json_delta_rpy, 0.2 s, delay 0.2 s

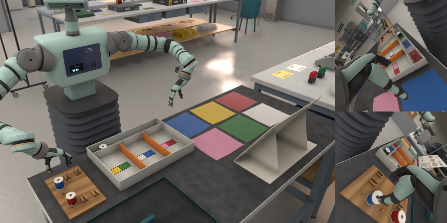R 399 -306 102, 0 1 -100, 0 100 1, 55, tips 13 6 104, 18 73 105, 3 73 105. L 381 337 176, 0 0 -100, -22 98 0, 81, tips 13 10 103, 18 -89 104, 3 -89 105. Base. Camera 1342 -539 856, -66 56 -50, 65 76 0

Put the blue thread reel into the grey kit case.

{"right": {"position": {"x": 0.6, "y": -1.8, "z": -24.0}}}
